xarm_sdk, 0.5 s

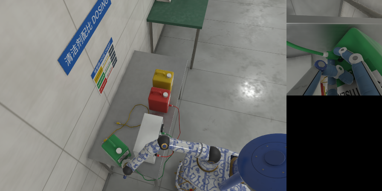R 663 143 860, 29 -37 -88, 84 -35 42, 22, tips 0 28 103, 15 -2 149, -14 -1 149. Base. Camera 292 474 2559, 21 -49 -85, -96 -29 -8
arm.set_servo_cartesian([663.1, 142.9, 859.6, 154.6, 12.3, 61.4])
arm.set_gripper_position(130)
arm.move_thumb(0.0, 28.0, 102.6)
arm.move_index(14.8, -1.7, 149.2)
arm.move_middle(-13.8, -0.5, 148.7)
base.move(0.0, 0.0, 0.0)

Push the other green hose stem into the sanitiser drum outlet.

arm.set_servo_cartesian([663.9, 142.0, 859.3, 154.5, 12.3, 61.4])
arm.set_gripper_position(232)
arm.move_thumb(0.0, 27.8, 101.3)
arm.move_index(24.4, 11.3, 147.6)
arm.move_middle(-24.3, 11.4, 147.1)
base.move(-0.1, 0.2, 0.0)
